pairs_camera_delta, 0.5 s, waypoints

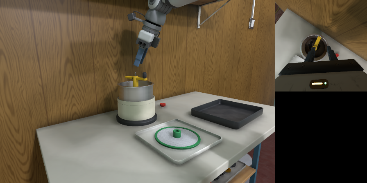R 5 -120 666, -33 83 45, 30 -36 88, 42. Camera 262, -3 -97 -22

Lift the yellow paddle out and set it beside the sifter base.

position x=-15 y=+23 z=-14 rotation rx=-4.3 ry=+14.3 rz=+11.7
